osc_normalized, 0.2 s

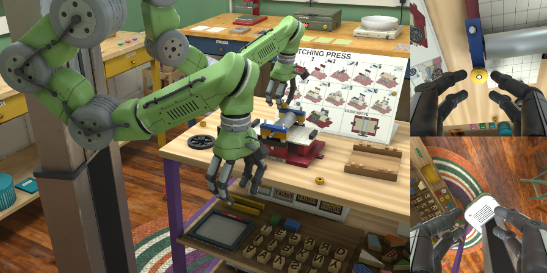R 342 -192 196, 0 0 -100, -65 -76 0, 48, tips 18 -32 146, 18 32 147, -18 32 146, -18 -32 147. L 380 483 137, -11 5 -99, -46 -89 0, 35, tips 18 26 147, 18 -26 146, -18 -25 146, -18 25 147. Base. Camera 479 -991 715, -22 87 -43, 97 22 -4

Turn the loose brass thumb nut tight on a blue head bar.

[0.000, 0.000, 0.000, 0.000, 0.000, 0.000, 0.24, 0.000, 0.000, 0.000, 0.000, 0.000, 0.000, 0.000, 0.000, 0.000, 0.000, 0.000, 0.000, -0.005, -0.013, 0.001, 0.003, -0.005, 0.211, 0.43, 0.000, 0.000, 0.000, 0.000, 0.000, 0.000, 0.000, 0.000, 0.000, 0.000, 0.000, 0.000, 0.000, 0.000, 0.000]
